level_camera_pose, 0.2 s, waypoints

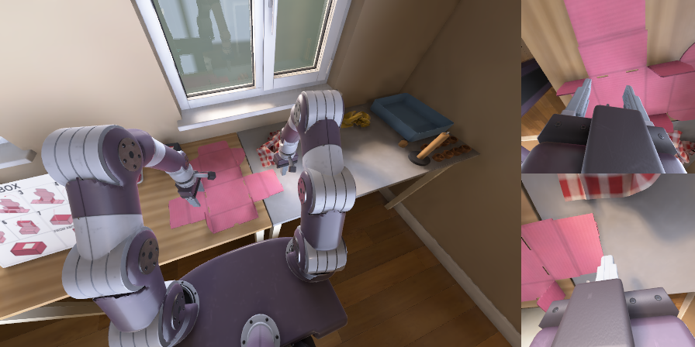R 107 665 492, -1 100 0, 94 1 35, 0. L -256 635 342, 3 100 0, 4 -1 100, 60. Base. Camera 1516, 0 81 59, 100 0 0
R527666373499600500594501535000 L436659335503600500504499600060 B500500500

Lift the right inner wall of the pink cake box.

R528666374500600501594500535000 L436669341500600499466501594084 B500499500
